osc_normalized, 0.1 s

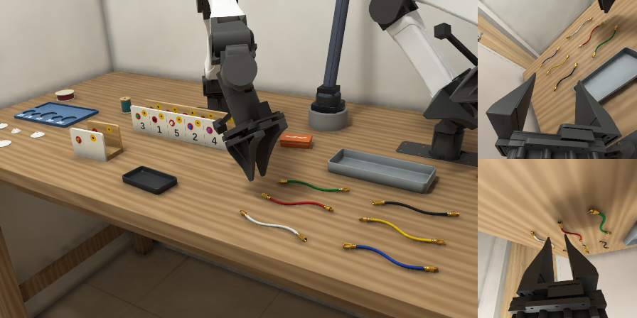R 410 24 51, 18 49 -86, -94 33 -1, 26. L 219 303 164, 86 -24 -44, -49 -60 -64, 75. Camera 1096 441 459, -76 -50 -43, -53 85 -5

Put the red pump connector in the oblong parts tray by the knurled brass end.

[-0.003, -0.001, -0.034, -0.013, 0.009, 0.009, 0.31, 0.000, 0.000, 0.000, 0.000, 0.000, 0.000, -1.00]
